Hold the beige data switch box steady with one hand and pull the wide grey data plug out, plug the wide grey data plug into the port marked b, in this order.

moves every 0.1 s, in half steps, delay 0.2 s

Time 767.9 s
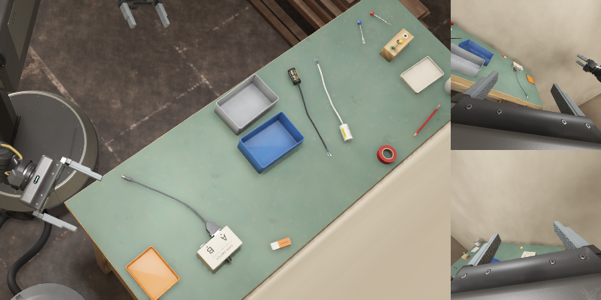C565 R475804347592507463462516409110e351800348 L504852498541507409419456460110e462881613

hold
R500504500 L500504500
R500516500e500516500 L500516500e500516500
R500530500e500532500 L500532500e502532501
R500546500e500544500 L500546500e500546500
R500554500e500554497 L500552500e493552500
R500554500e500554497 L500554500e491552498
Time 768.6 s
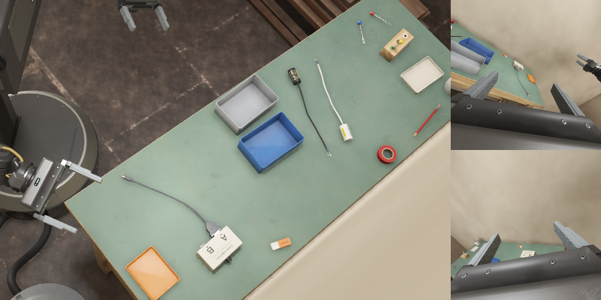C565 R475809347592507463462516409110e351805348 L504858498541507409419456460110e461887613

R500546500e501548498 L500546500e496546499
R500542500e500542500 L500540500e500542500
R500540500e500540500 L500540500e502540501
R500540500e500540500 L500540500e502542501
R500542500e500540500 L500542500e500542500
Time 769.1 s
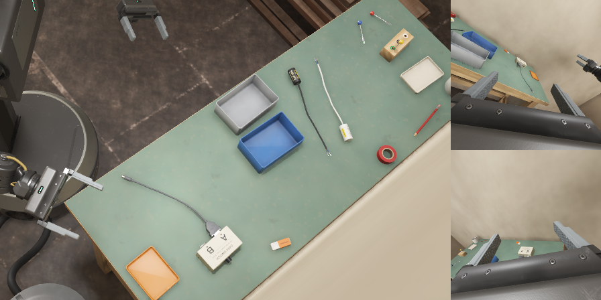C565 R475821347593507463462516409110e351816348 L504869498541507409419456460110e460897613

R499540502e500540500 L500540500e500540500
R499536502e499536502 L500536500e504538501
R500522500e499524504 L499522502e512526501
hold
hold
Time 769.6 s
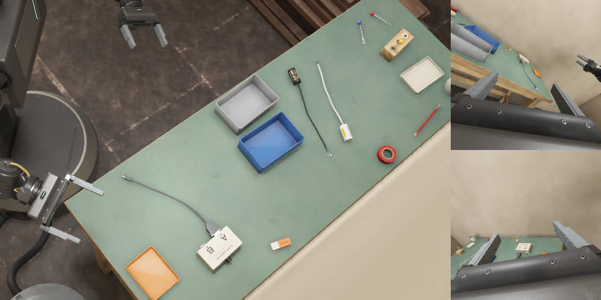C565 R475831347592507463462516409110e351827348 L504880498541507409419456460110e461909613

L500500500
hold
hold
R510508500499496502490
R522518501498492503500
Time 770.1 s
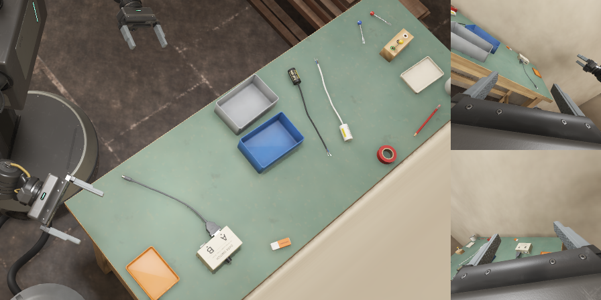C565 R475831347592507463462516409110e351827348 L504880498541507409419456460110e462909613

R543534500498486506500
R560548498496478509500
R577560498494472511500
R584566499493470512500
R586570500493468512500
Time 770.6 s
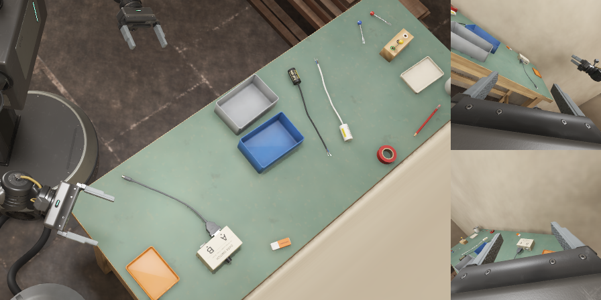C565 R487841347597512477475511404100e360838341 L504880498541507409419456460110e462909613

R586572500493466512500
R586570500495468514500
R585572497493468515500
R585572497492468514500
R584570499493468512500
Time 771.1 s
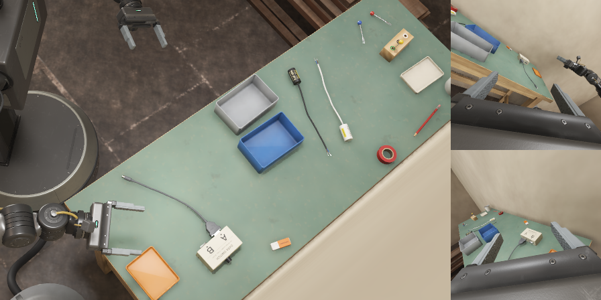C565 R509858347597523504503504400100e379846335 L504880498541507409419456460110e462909613

R583570500495468514500
R581570499495468514500
R582572498492468514500
R584572496492468514500
R584570496492470514500
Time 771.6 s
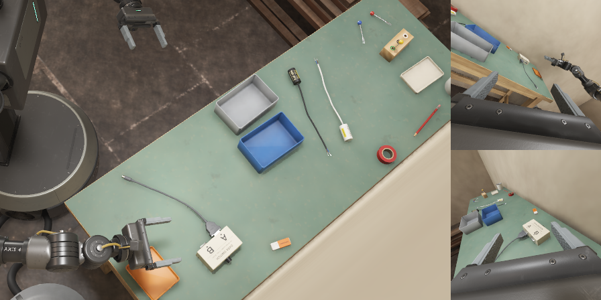C565 R530877346589535530532500405100e406857333 L504880498541507409419456460110e462909613

R580570498495470514500
R574564499493472512500
R564556499494476511500e645470563
R547540498496484509500e614464562
R530522493495490506500e581468549
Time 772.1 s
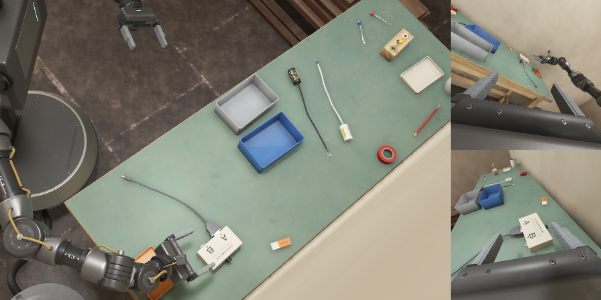C565 R550894346574546550556500417100e442859345 L504880498541507409420456460110e462909613

R513508493496496502500e541486529
hold
hold
hold
hold
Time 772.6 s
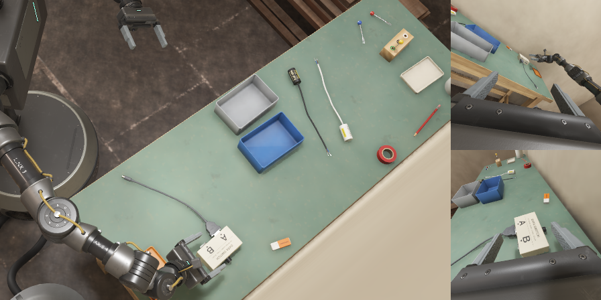C565 R554897345570548552560500420100e453855352 L504880498541507409419456460110e462909613

hold
R508510503
R515520507
R520530510
R520534510
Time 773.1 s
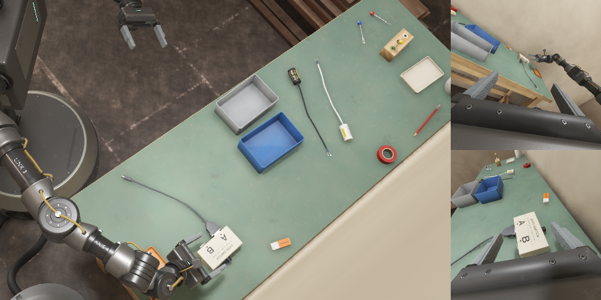C565 R555899346570548552560500420100e455856353 L504880498541507409419456460110e462909613

R517534511
R513532510
R511528508
R508524506
R505514504
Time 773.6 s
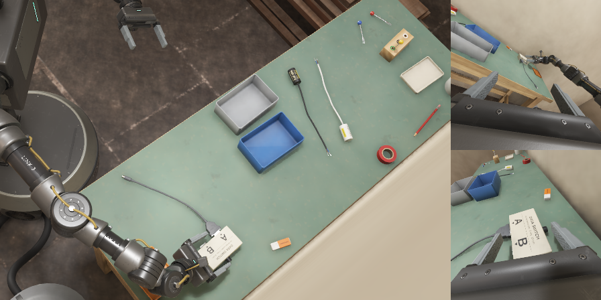C565 R559907348570548552560500420100e460860358 L504880498541507409419456460110e462909613

hold
hold
R500500500500500500460
R500500500500500500460
R500500500500500500460
R499500502500500500460
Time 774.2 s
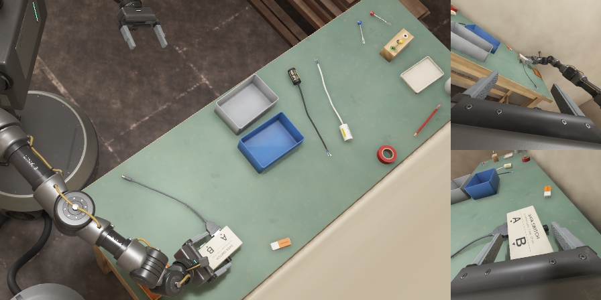C565 R560909349570548552560500420100e461862359 L504880498541507409419456460110e462909613

R499500502500500500460
R500500500500500500490
R500500500500500500490
R500500500500500500490
R500500500500500500490
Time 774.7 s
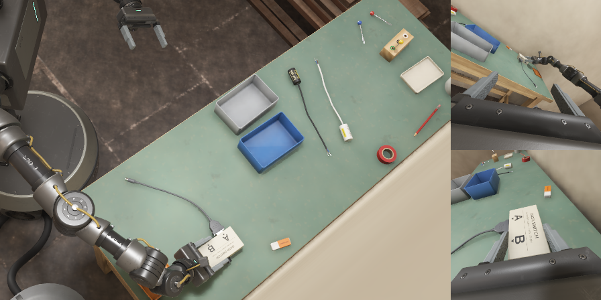C565 R560909349570548552560500420070e461862359 L504880498541507409419456460110e462909613

hold
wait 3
R500492503 L504502488503500500460
R498484506 L509506474506500499460
R494472518 L519512452510500497460
R487466533 L528520433514502495461
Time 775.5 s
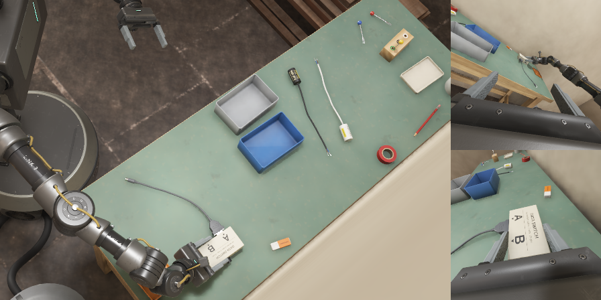C565 R560908349570549552560500420070e460861358 L504880497541508409419457459110e464909610

R477472553502502501500 L535522418519502495500
R469484567502506501500 L538524411521500496500
R466490575501506498500 L540526405522500494500
R464492580502506497500e434542467 L541528400522502494500
R464494583502504497500e450530477 L541528403522502494500
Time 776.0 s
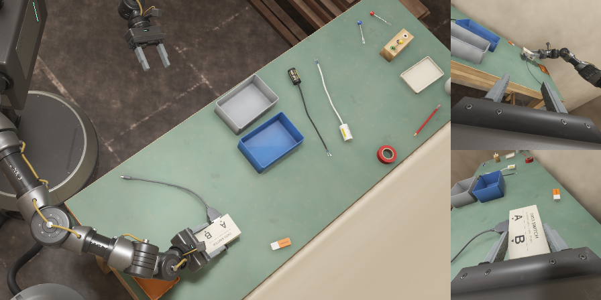C565 R555903361571550549557500418070e443865346 L513886478541519411418466455066e480908588

R466498585501504498500 L541528403522500494500
R467496580501504498500 L541526403522500494500
R469498574503504500500 L541526403522500494500
R474498561503504500500 L543528404522500494500
R479500547500504500500 L543528404522500494500
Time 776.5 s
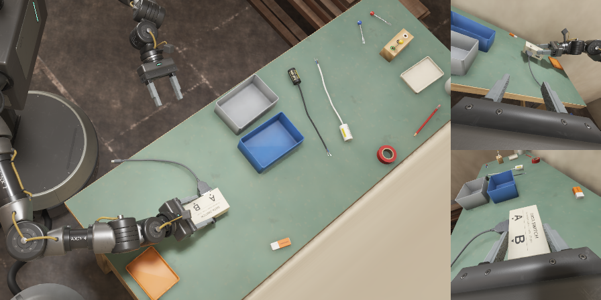C565 R547903381574549546553500415070e432870342 L524893452541534415415479451066e490902562

R486504535 L543526404522500494500
R489508527501500498500 L542524406522500494500
R493514520 L538524414519500495500
R492520514 L535522421516500495500
R496522509 L526516442512500497500
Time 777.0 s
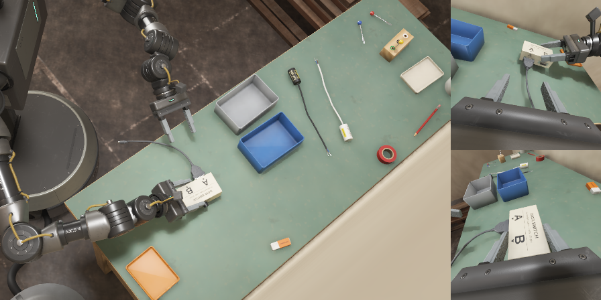C565 R543904391575549544551500414070e431872341 L534900427542548423414494449066e494889537

R497516508 L517508465510500497500
R496510505 L509502484
hold
R499500502
hold
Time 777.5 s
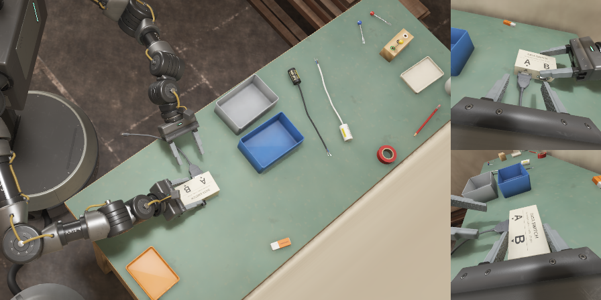C565 R542909393576548544551500414070e430874342 L539903416543553427414500450066e494883526

hold
hold
hold
L502510497500500500486
L504520491
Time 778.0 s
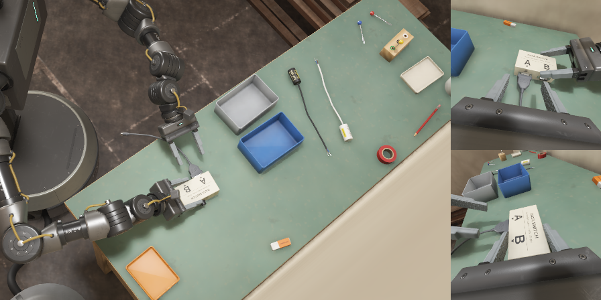C565 R542909393576548544551500414070e430874342 L540903416543553427414500449066e494883526

L509534484
L512540481
L511540483
L507528488
L506522492
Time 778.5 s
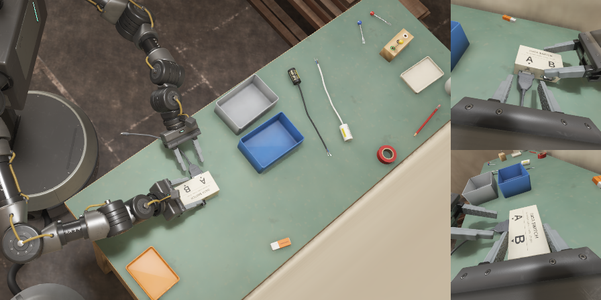C565 R542909393576548544551500414070e430874342 L542911412543553427414500450052e492885523

L504518491
hold
hold
hold
L502500501500500500460
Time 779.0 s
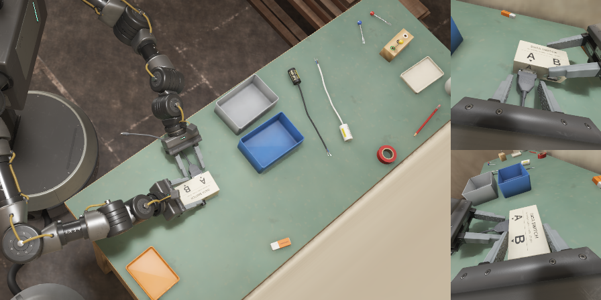C565 R542909393576548544551500414070e430874342 L543915411543553427414500449052e490885521

L500500500500500500460
L500500500500500500460
hold
L499500502500500500464
hold
hold
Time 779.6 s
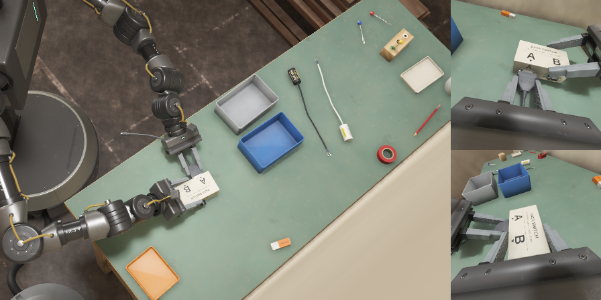C565 R542909393576548544551500414070e430874342 L543915411543553427414500449031e490885521

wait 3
R501500498 L498500506
R504500495500502500500 L494500511
R504500491 L491500518
R507500488498506499500 L487500523
L487500527e503520530
L484502531
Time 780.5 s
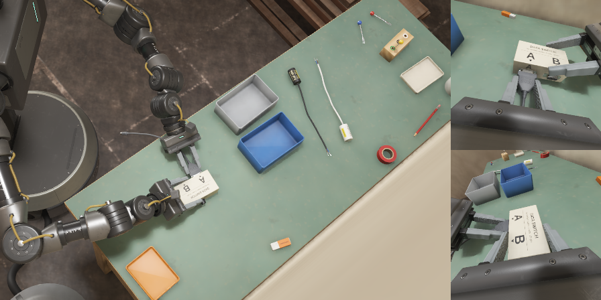C565 R541909394574548547553501415070e431874342 L542915412543552426414500449031e491887523

R500500500 L484498521
R498500506500498500500 L484500511
R497500508 L477500497
R497500508 L468498489
L465498480
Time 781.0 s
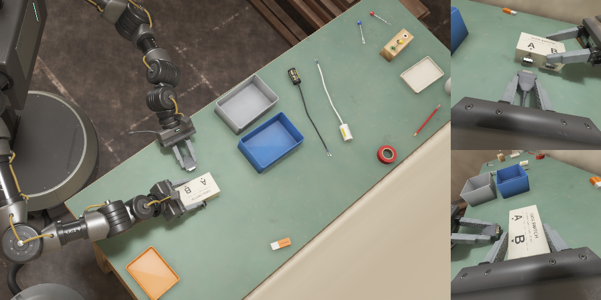C565 R542909392576548544550500413070e430874342 L537915417543553427414500449031e491891528

L465500473
L470500470
R499500502 L477498470
L488498473
L495500476
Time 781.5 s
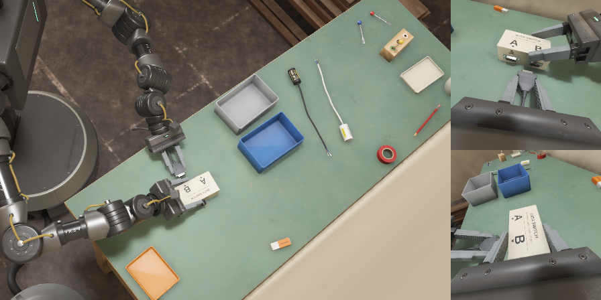C565 R542909393576548544550500414070e430874342 L529915410543553427414500449031e489892523

L502500484
L503500490
L504498495
L501498498
hold
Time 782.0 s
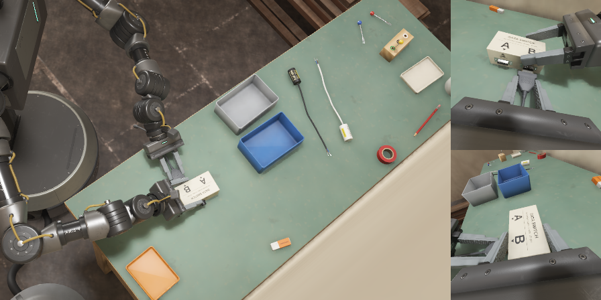C565 R542909393576548544550500414070e430874342 L529915406543553427414500449031e488890519

hold
hold
hold
hold
hold
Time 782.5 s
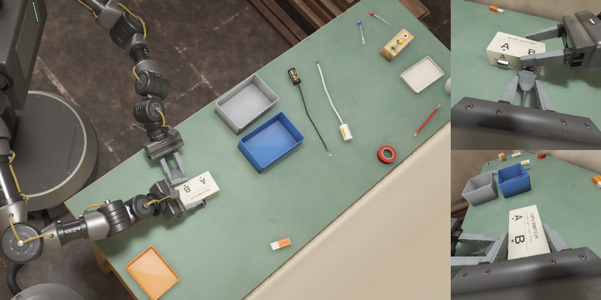C565 R542909393576548544550500414070e430874342 L529915406543553427414500449031e488890519

hold
hold
L500500500
L502500497
L503500492
L506498489
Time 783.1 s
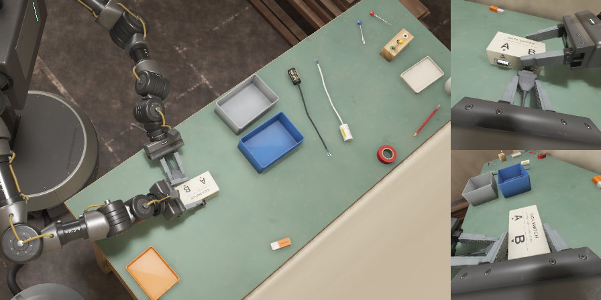C565 R542909393576548544550500414070e430874342 L529915406543553427414500449031e488890519

R499500502 L506498489
R498500506502498501500 L510500487
R496500509 L511500483
R493500515503498502500 L512500481
R491500518 L512500481
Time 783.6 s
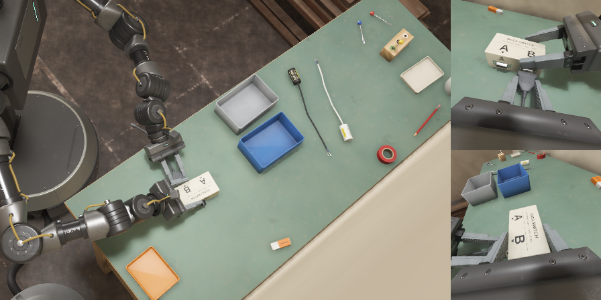C565 R542909392576548544550499413070e430874342 L530915404542553427413500450031e487888517

R490500523 L511500483
hold
L510500487
hold
hold
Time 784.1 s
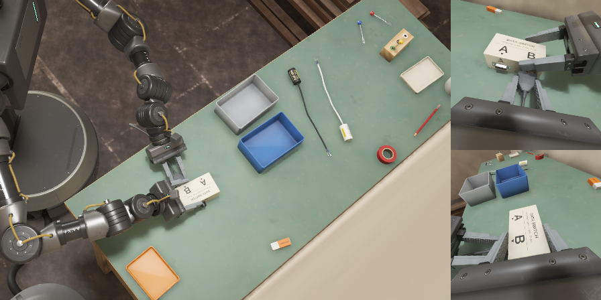C565 R542909392577548542549498413070e430874341 L531915403542554427413500450031e487887515

hold
hold
hold
R493500520 L504500495
R495500514 L500500503
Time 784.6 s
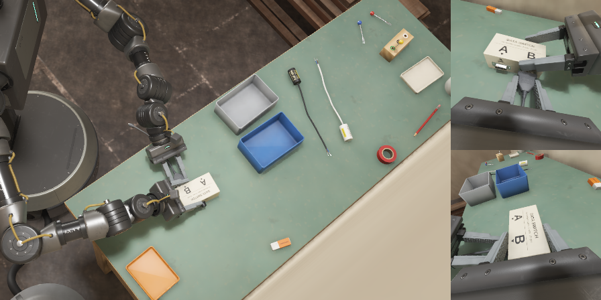C565 R542909392577548542549498413070e430874341 L531915403542554427413500450031e487887515

R498500509503496502500 L498500506
R500500503 L496500509
R501500498
hold
hold
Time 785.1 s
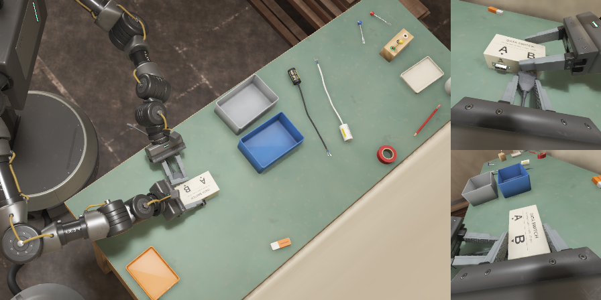C565 R542909393575548545551500414070e430874342 L530915404543553427414500449031e487888517

hold
hold
hold
R502500497 L500500503
R501500498 L500500500500502500523
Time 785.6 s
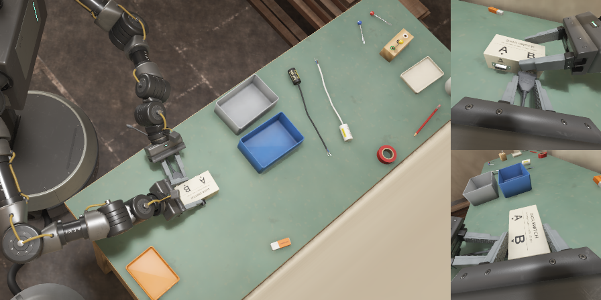C565 R542909393575548545551500414070e430874342 L530915404543553427414500449031e487889517

L501500498
hold
hold
L500498503
L500490503
L499476504498500499500
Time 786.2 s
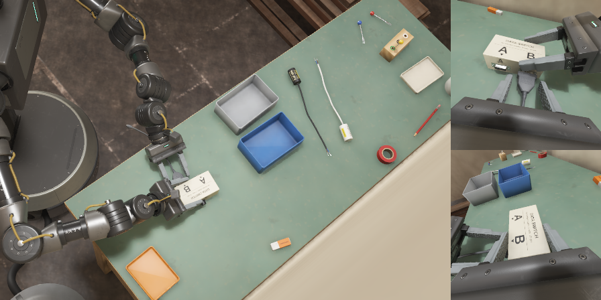C565 R542909393575548545551500414070e430874342 L531915404543553427413500450054e487888517

L496452505494500498500e506498509
L494432508492500497500
L494424511491500496500
L494422511490500493500
L496442509492500494500
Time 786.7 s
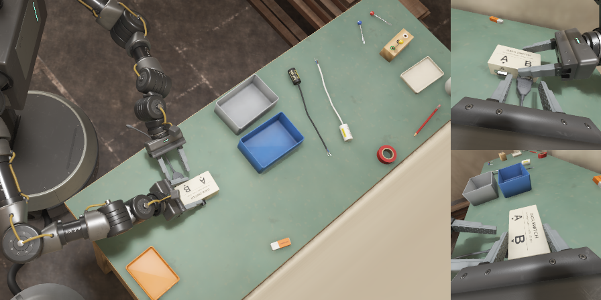C565 R542909393575548545551500414070e430874342 L530904405544549425413500450054e490886520

L496462505
L499482502497500500500
hold
hold
R501488496
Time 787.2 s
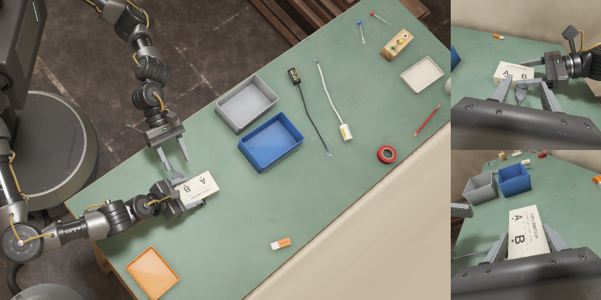C565 R542909393575548545551500414070e430874342 L529893407545544422414500450054e491884521

R503476490500500500500
R513466467501498498500
R522468441501496498500
R533478417501494498500
R538490404500494500500
